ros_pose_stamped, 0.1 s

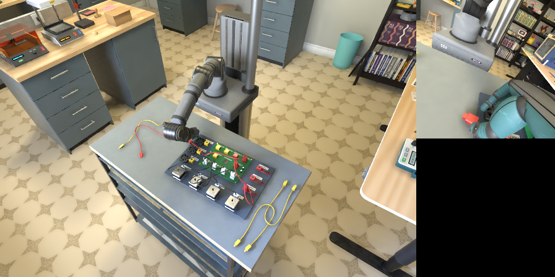R 455 158 897, -8 -31 -95, -96 26 0, 13, tips 12 21 104, 13 57 105, 5 37 62. Base. Camera 1003 756 1758, -51 -45 -73, -62 78 -5
pose: {position: {x: 0.4553, y: 0.1581, z: 0.8968}, orientation: {x: 0.598, y: -0.784, z: 0.100, w: 0.130}}
gripper: {position: 0.0128}
thumb: {thumb_x: 0.0124, thumb_y: 0.0214, thumb_z: 0.1044}
index: {index_x: 0.0128, index_y: 0.0570, index_z: 0.1052}
middle: {middle_x: 0.0053, middle_y: 0.0366, middle_z: 0.0623}
base: {forward: 0.0000, left: 0.0000, turn_left: 0.000}

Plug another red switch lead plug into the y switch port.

pose: {position: {x: 0.4544, y: 0.1556, z: 0.8823}, orientation: {x: 0.600, y: -0.781, z: 0.107, w: 0.141}}
gripper: {position: 0.0130}
thumb: {thumb_x: 0.0124, thumb_y: 0.0208, thumb_z: 0.1046}
index: {index_x: 0.0123, index_y: 0.0573, index_z: 0.1053}
middle: {middle_x: 0.0053, middle_y: 0.0363, middle_z: 0.0629}
base: {forward: 0.0000, left: -0.0001, turn_left: 0.000}
